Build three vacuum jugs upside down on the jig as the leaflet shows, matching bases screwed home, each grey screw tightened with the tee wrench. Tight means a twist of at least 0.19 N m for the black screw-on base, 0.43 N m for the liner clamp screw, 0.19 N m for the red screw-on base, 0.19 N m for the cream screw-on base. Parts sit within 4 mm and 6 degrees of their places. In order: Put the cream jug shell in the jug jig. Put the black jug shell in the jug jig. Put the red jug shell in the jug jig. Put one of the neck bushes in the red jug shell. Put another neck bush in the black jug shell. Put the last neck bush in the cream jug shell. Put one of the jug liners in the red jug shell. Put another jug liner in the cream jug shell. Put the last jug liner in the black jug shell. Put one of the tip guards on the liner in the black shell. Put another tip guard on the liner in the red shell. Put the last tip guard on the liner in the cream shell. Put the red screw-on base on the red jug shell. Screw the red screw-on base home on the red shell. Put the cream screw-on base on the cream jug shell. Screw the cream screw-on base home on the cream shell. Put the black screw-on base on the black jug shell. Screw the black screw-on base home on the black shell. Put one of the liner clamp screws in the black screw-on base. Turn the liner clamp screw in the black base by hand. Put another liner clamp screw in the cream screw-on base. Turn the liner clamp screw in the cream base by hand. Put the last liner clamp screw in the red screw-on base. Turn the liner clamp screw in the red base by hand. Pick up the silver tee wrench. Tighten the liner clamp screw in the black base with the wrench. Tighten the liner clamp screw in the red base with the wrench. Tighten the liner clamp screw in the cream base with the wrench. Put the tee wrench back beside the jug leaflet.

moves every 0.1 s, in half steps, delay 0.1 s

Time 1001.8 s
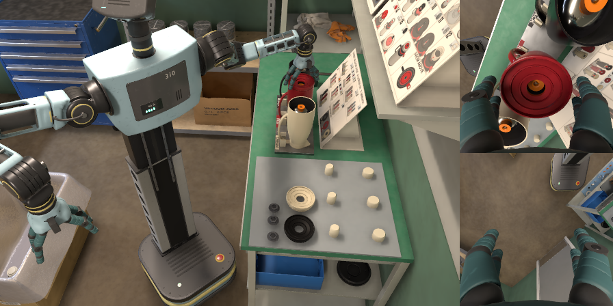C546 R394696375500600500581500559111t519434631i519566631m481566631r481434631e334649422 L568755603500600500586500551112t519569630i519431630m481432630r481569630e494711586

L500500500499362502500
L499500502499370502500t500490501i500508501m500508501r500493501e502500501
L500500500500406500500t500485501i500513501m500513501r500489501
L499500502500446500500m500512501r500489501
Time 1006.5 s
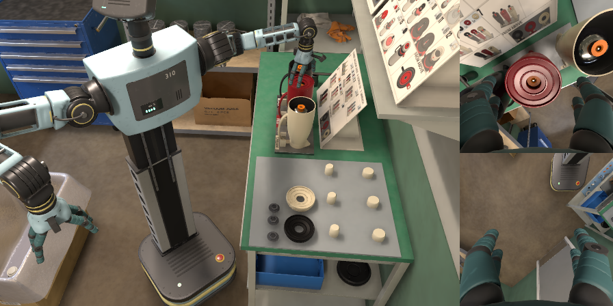C546 R394696375500600500581500559111t519434631i519566631m481566631r481434631e334649422 L567747599500600500443500418112t518569629i519431629m481431629r481569629e492702592

L483476357500456500500e502536478
L485486340499450502500e512538473
L484498331499448502500e519524480
L485506330499448502500e530506489
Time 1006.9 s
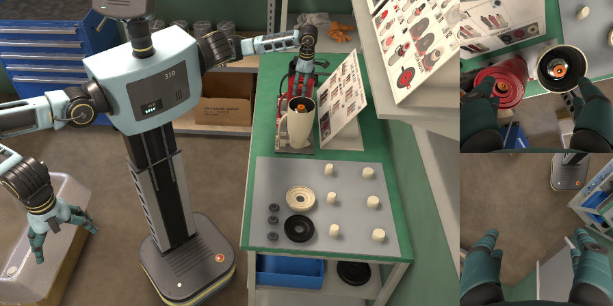C546 R393696375500600500581500559111t519434631i519566631m481566631r481434631e334649422 L565743577501600501464501407112t518569629i519430629m481431629r481570629e492706590

L482514330497448500500e540500489
L482518330497448500500e553494489
L481522331497448500500e566494482
L481530334497450500500e579486480
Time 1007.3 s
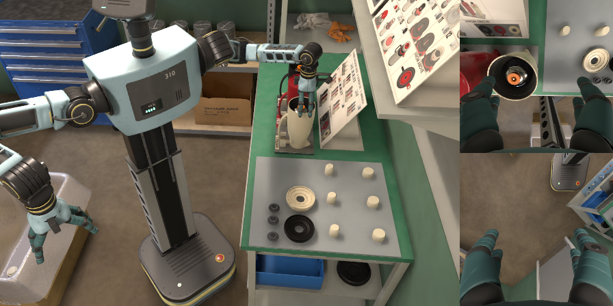C546 R394696375500600500581500559111t519434631i519566631m481566631r481434631e334649422 L563745549500600501493502400112t518569629i519430629m481431629r481570629e498707588

L482554345497452500500e580486472
L483582357496458502500e575496463
L486606372494462501500
L487620383496464499500
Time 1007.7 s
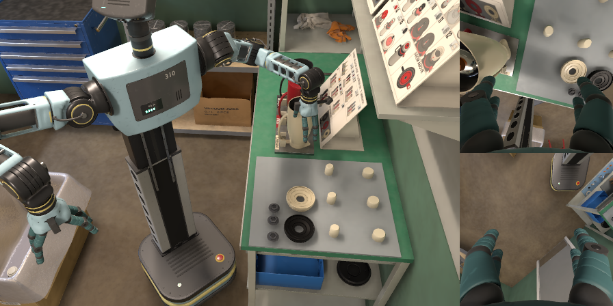C546 R394696375500600500581500559111t519434631i519566631m481566631r481434631e334649422 L560755524500600502518502402112t518569629i519430629m481431629r481570629e511705584

L486626388496464499500e540546429
L487628390497466497500e526562415
L487628390497466497500e511576402
L487626390497468497500e497578394
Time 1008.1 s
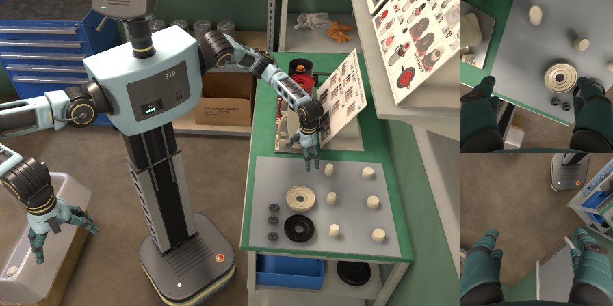C546 R394696375500600500581500559111t519434631i519566631m481566631r481434631e334649422 L559775506499600501537502407112t518569629i519430629m481431629r481570629e519711572

L487618396497470497500
L488602407497474497500
L490578430497480497500
L493554452497486497500
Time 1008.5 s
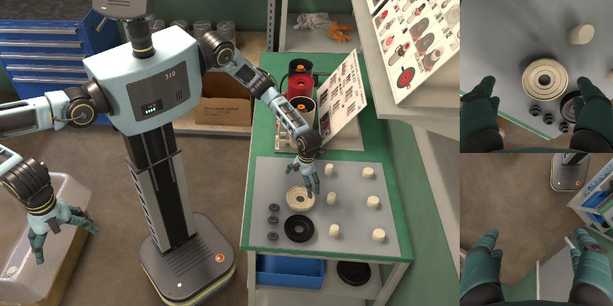C546 R394696374500600500581500559111t519434631i519566631m481566631r481434631e334649422 L557794490499600501552501415112t518569629i519430629m481431629r481570629e518722555

L496530473
L499514489
hold
hold
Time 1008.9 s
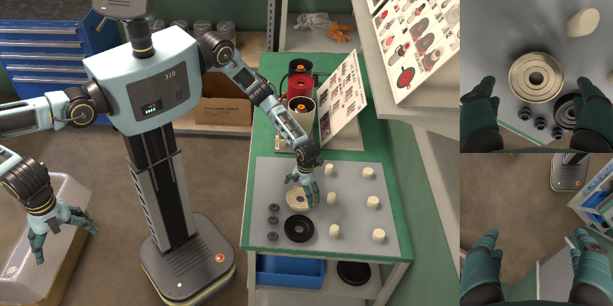C546 R394696375500600500581500559111t519434631i519566631m481566631r481434631e334650422 L556799485500600500556500417112t518569629i519430629m481431629r481570629e517726549

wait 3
L500500503
hold
hold
L499510504500498500500
L499522504
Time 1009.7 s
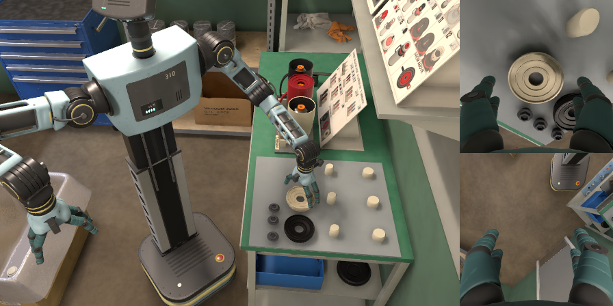C546 R394696375500600500581500559111t519434631i519566631m481566631r481434631e334649422 L557799485500600500556500417112t518569629i519430629m481431629r481570629e517726549

L500536503500496500500
L500544503
L500542503
L499534502t500496502i500507502m500504502r500494502
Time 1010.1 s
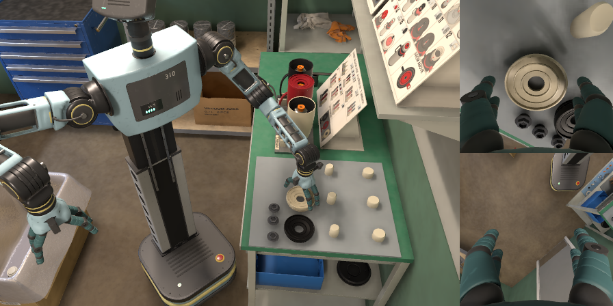C546 R394696375500600500581500559111t519434631i519566631m481566631r481434631e334649422 L557805486500600500558500418112t518569629i519430629m481431629r481570629e517726547

L500522503t500490502i500513502m500510502r500488502
L499510502500502500500i500511502
Lt500493501m500507501r500494501
L499500502500504500500t500495500i500505500m500506500r500495500
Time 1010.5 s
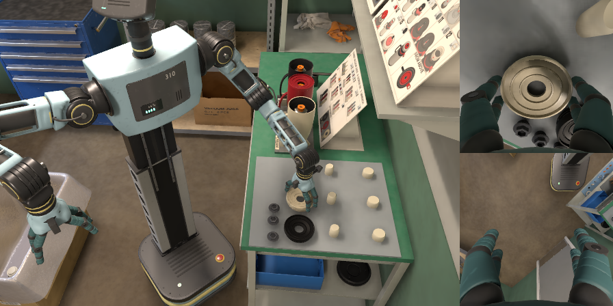C546 R394696375500600500581500559111t519434631i519566631m481566631r481434631e334649422 L557809486500600500557500418103t518560631i519441631m481439631r481560631e516727545

Lt500495500i500499500m500506500r500501500
Lt500499500i500501500m500502500r500498500
Lt500491502i500516503m500515503r500485503
Lt500482503i500531502m500530503r500470503
Lt500474502i500540500m500540501r500461501
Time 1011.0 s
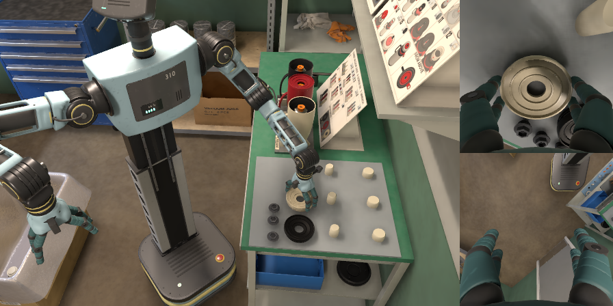C546 R394696375500600501581499559111t519434631i519566631m481566631r481434631e334649422 L557809486500600500556500417098t518557631i519443631m481442631r481558631e516727545

hold
L500490503m500538500
L500474503
L502448517500486500500e497494529
L504420542500462500500e491490555
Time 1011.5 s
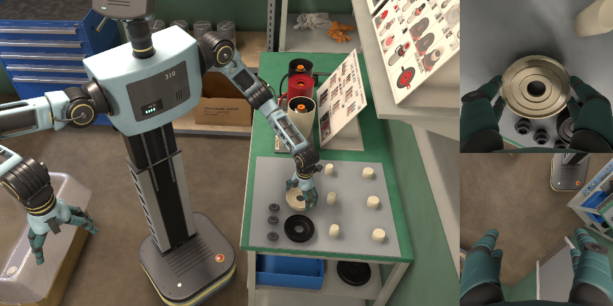C546 R394696374500600501581499559111t519434631i519566631m481566631r481434631e334649422 L557807486500600500556500417096t519556631i519444632m481443631r481557632e516727546

L505398569500438500500e482484576
L506386590500418500500e476480586
L508378603500408500500e470480584
L507376607502404501500e465480577
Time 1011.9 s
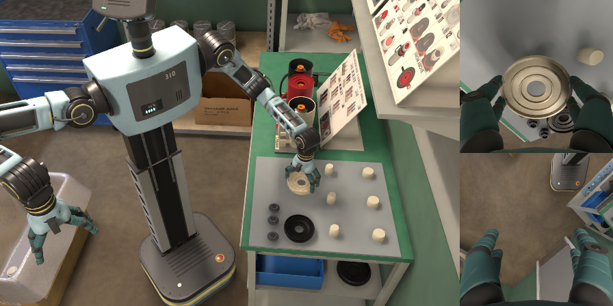C546 R394696375500600501581499559111t519434631i519566631m481566631r481434631e334649422 L557791496500600499581499441096t519556631i519444632m481443631r481557632e514725557

L509376609502402501500e473468576
L508376610503402503500e483454577
L508376610503402503500e489442579
L508374610503402503500e493432580
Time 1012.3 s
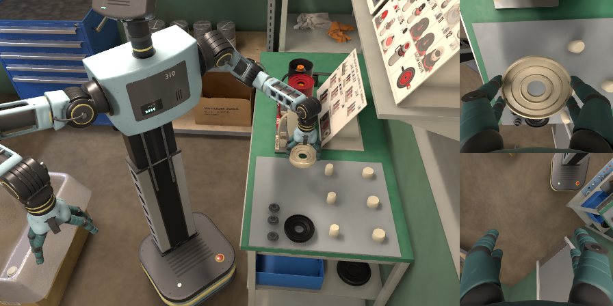C546 R394696375500600501581499559111t519434631i519566631m481566631r481434631e334649422 L559771513501600499600499491096t519556631i519444632m481443631r481557632e509720570

L509376609502400501500e492428576
L509378611502400501500e485432568
L509394614502396501500e474454551
L508420619503390503500e463466542
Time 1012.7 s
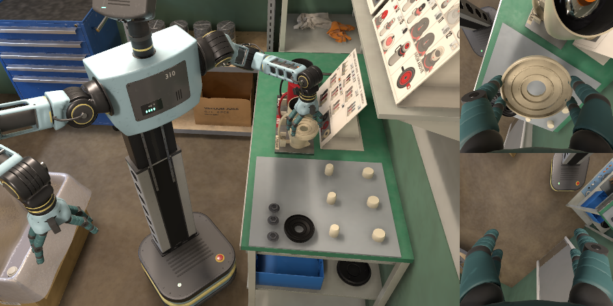C546 R394696375500600501581499559111t519434631i519566631m481566631r481434631e334649422 L560751531501600499589500545096t519556631i519444632m481443631r481557632e506710582

L507452623503384503500e455484530
L509476627502380501500e449498518
L509498624502384501500
L507516617502392501500
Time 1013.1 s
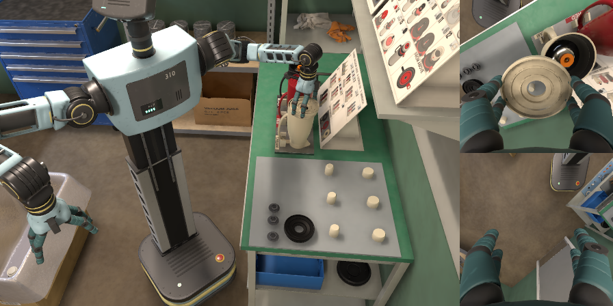C546 R394696375500600501581499559111t519434631i519566631m481566631r481434631e334649422 L562743550500600499545500589096t519556631i519444632m481443631r481557632e499706588

L505526600502410501500
L503526575502434501500
L502520548503458500500
hold
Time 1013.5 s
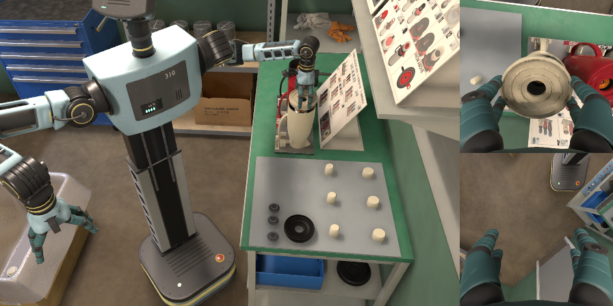C546 R394696375500600500581500559111t519434631i519566631m481566631r481434631e334649422 L563746565500600499499501600096t519556631i519444632m481443631r481557632e493709587

L500506510501490498500
L499502504
hold
hold
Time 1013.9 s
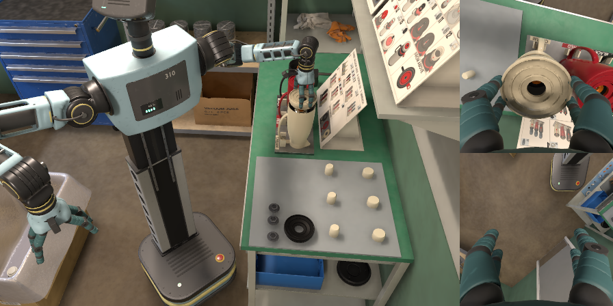C546 R394696375500600500581500559111t519434631i519566631m481566631r481434631e334649422 L563748567500600500493500600096t519556631i519444632m481443631r481557632e492710587

L499506502
L498514499
L498524499i501538500m501538500r501464500
L498530499
L498528499
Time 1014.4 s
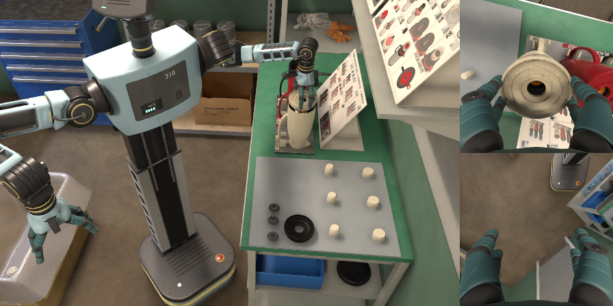C546 R394696375500600500581500559111t519434631i519566631m481566631r481434631e334649422 L563749567500600500493500600096t519556631i519444632m481443631r481557632e491710587

L499522502
L499514502500504500500
L499510502500514500500
L499504502500552500500
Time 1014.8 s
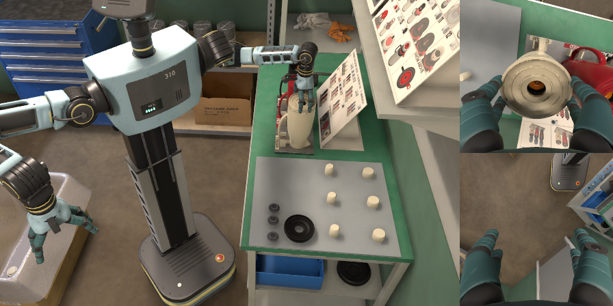C546 R394696375500600500581500559111t519434631i519566631m481566631r481434631e334649422 L563753566500600500493500600096t519556631i519444632m481443631r481557632e491711587

L499504502500594500500
L499504502500626500500
L499504502500640500500e504460527
L500504503500644500500e503476515
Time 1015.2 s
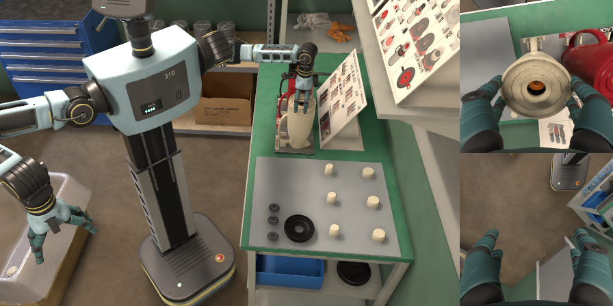C546 R393696375500600500581499559111t519434631i519566631m481566631r481434631e334649422 L563754566500600500533500594096t519556631i519444632m481443631r481557632e491707589

L500504503500646500500e502492504
L500504503500648500500e502498501
L499504502500648500500e500504497
L499504502501648498500e500496503
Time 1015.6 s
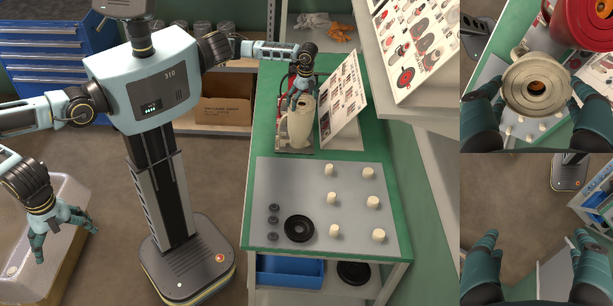C546 R393696375500600500581500559111t519434631i519566631m481566631r481434631e334649422 L563754567500600499591500541096t519556631i519444632m481443631r481557632e491704591

L499504502501646498500e498502499
L500504500500646500500e502498501
L502504501500646500500i501538499m501538500r501464500e501502498
L502504501500646500500i501538499m501538500r501464500e500504497
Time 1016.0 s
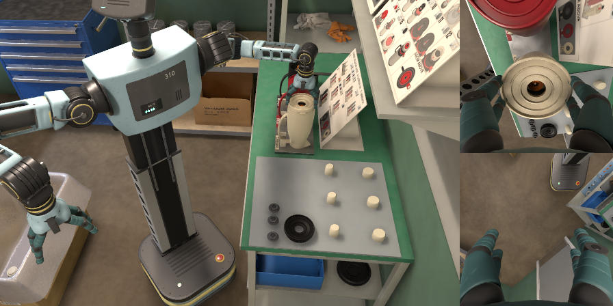C546 R393696375500600500581499559111t519434631i519566631m481566631r481434631e334649422 L563754567500600500592500462096t519556631i519444632m481443631r481557632e491704591

L502504501500646500500i501538499m501538500r501464500e500500500
L499504502500648500500i501538500m501538500r501464500e500500500
L499504502500648500500i501538500m501538500r501464500e500496503
L499504502498648499500i501538500m501538500r501464500e497504497
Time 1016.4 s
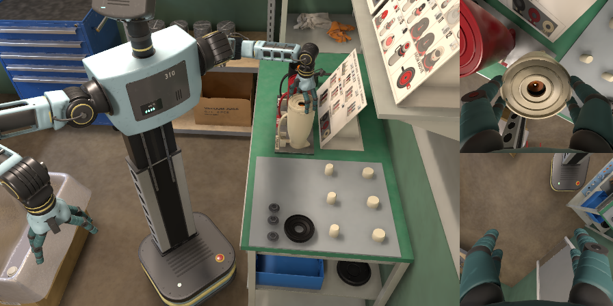C546 R393696375500600500581499559111t519434631i519566631m481566631r481434631e334649422 L564754566500600500536500407096t519556631i519444632m481443631r481557632e492704591

L499504502498646499500i501538500m501538500r501464500e497502500
L499504502500646500500i501538500m501538500r501464500e497504497
L499504502500646500500i501538500m501539500r501464500e500506497
L499504502500648500500t499475502i502538500m502538500r502464500e500500500
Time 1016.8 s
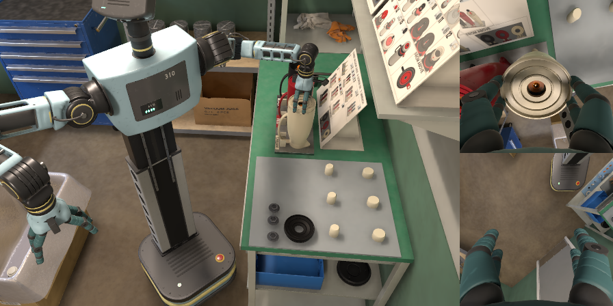C546 R393696375500600500581499559111t519434631i519566631m481566631r481434631e334649422 L564754566500600500456500410096t519556631i519444632m481443631r481557632e492704591

L499504502500648500500i502538500m502538500r502464500e499492504
L499504502500646500500i502538500m502538500r502464500e500494503
L499504502500638500500i502538500m502539500r502464500
L499504502499602502500i502538500m502539500r502464500
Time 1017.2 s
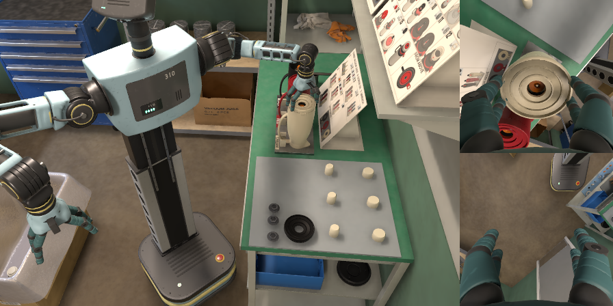C546 R393696375500600500581499559111t519434631i519566631m481566631r481434631e334649422 L563754566500600500404501470096t519556631i519444632m481443631r481557632e492703592

Li502538500m502539500r502464500
Li502538500m502539500r502464500
L500502503500508500500i502538500m502539500r502465500
Li502538500m502539500r502465500
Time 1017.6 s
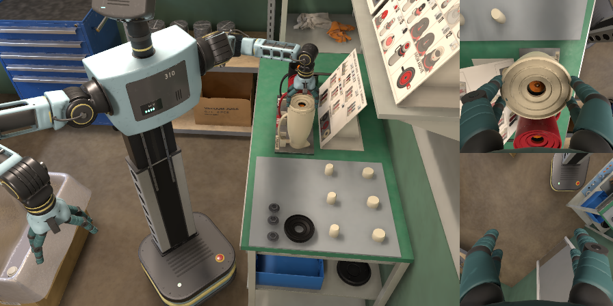C546 R393696375500600500581499559111t519434631i519566631m481566631r481434631e334649422 L563755566500600500401500514096t519556631i519444632m481443631r481557632e492701593

Li502538500m502539500r502465500
Li502538499m502539500r502465500
Lt499488502i501519502m501519502r501482502
L500502503500498500500t500499500i500500501m500499500r500500501
L500502503500496500500t500502500i500498500m500498500r500502500
L499500502500494500500t500504500i500496500m500496500r500504500
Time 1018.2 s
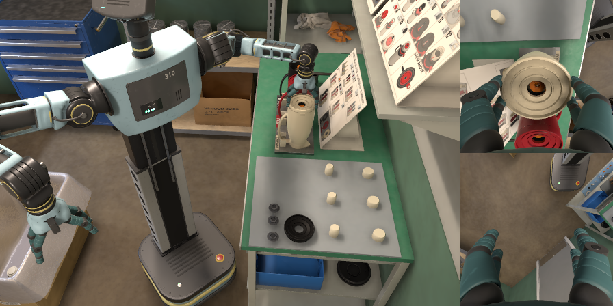C546 R393696375500600500581499559111t519434631i519566631m481566631r481434631e334649422 L563755566500600500401500515098t519557631i519443632m481442631r481558631e492701593

L499500502500472500500t500510499i500491498m500491499r500510498e496516492
L499498502500432500500t500511499i500489498m500491499r500511498
L500498503500394500500t500507499i500493499r500506499
L499498502500372500500e496542473
